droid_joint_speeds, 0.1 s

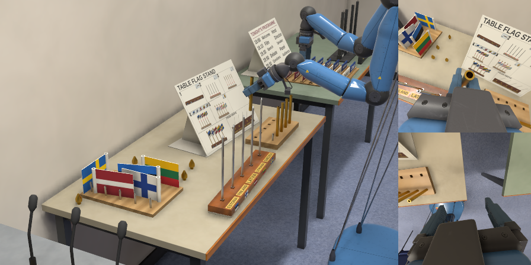R joints 20 21 95 0 -115 -20, 519 -373 1033, 0 0 -100, 0 -100 0, 94. L joints 4 -1 114 -4 -60 5, 594 262 1072, 79 11 -60, 14 -99 0, 17. Torso joints 817. Base. Camera -108 2367 1865, 36 -84 -40, -92 -39 -1

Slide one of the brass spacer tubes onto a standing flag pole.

[0.00, 0.00, -0.01, 0.00, 0.00, 0.00, 0.00, 0.45, 0.17, 0.10, 0.07, -0.28, -0.07, 1.00, 0.000, 0.000, 0.000, 0.00]
